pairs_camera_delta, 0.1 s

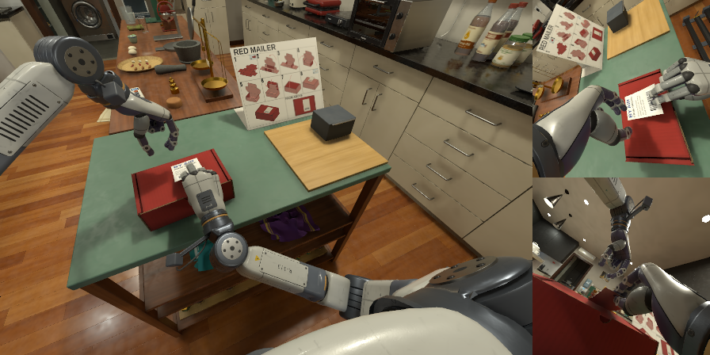R -194 -5 546, -45 -40 80, -14 -85 -50, 0, tips 15 40 124, 24 51 126, 6 52 125, -10 42 56, -22 42 51. L -262 -75 533, -11 78 62, -66 41 -63, 32, tips 15 -23 125, 24 -70 125, 6 -70 125, -10 -40 66, -22 -39 59. Base. Camera 1288, 0 -69 -72

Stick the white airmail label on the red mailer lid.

R: position x=+0 y=+1 z=+1 grip=+1 thumb thumb_x=+1 thumb_y=+12 thumb_z=-5 index index_x=-2 index_y=-6 index_z=-2 middle middle_x=-1 middle_y=-6 middle_z=-3 ring ring_x=+0 ring_y=+0 ring_z=+1 little little_x=+0 little_y=+0 little_z=+0 | L: position x=+11 y=+17 z=+17 grip=+1 thumb thumb_x=+0 thumb_y=+0 thumb_z=+0 middle middle_x=+0 middle_y=+0 middle_z=+0 ring ring_x=+0 ring_y=+0 ring_z=-1 little little_x=+0 little_y=+0 little_z=-1 | base forward=+0 left=+0 turn_left=+0.0
